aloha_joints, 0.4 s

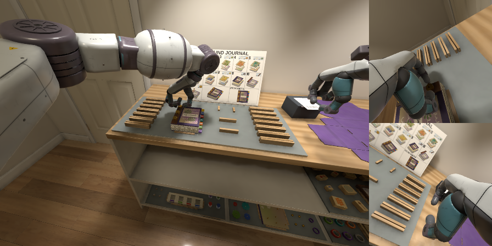R joints 151 70 -101 114 -104 71 -133, 741 -353 172, 0 0 -100, 100 -1 0, 16, tips 24 33 133, 26 84 136, 9 54 93. L joints 139 24 -106 81 87 -111 151, 837 144 59, 2 -5 -100, 15 -99 5, 11, tips 24 -36 133, 26 -80 135, 9 -54 93. Torso joints 269. Base. Camera 266 14 411, 78 15 -61, 18 -98 0
[2.431, 0.416, -1.853, 1.406, 1.518, -1.939, 2.632, 0.09, 0.024, -0.036, 0.133, 0.026, -0.080, 0.135, 0.009, -0.054, 0.093, 2.632, 1.218, -1.766, 1.982, -1.819, 1.239, -2.325, 0.13, 0.024, 0.033, 0.133, 0.026, 0.084, 0.136, 0.009, 0.054, 0.093, 0.269, 0.000, 0.000, 0.000]

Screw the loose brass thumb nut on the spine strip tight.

[2.429, 0.412, -1.855, 1.399, 1.519, -1.946, 2.625, 0.08, 0.024, -0.038, 0.133, 0.026, -0.078, 0.135, 0.009, -0.054, 0.093, 2.632, 1.218, -1.766, 1.983, -1.819, 1.239, -2.324, 0.13, 0.024, 0.033, 0.133, 0.026, 0.084, 0.136, 0.009, 0.054, 0.093, 0.269, 0.000, 0.000, 0.000]
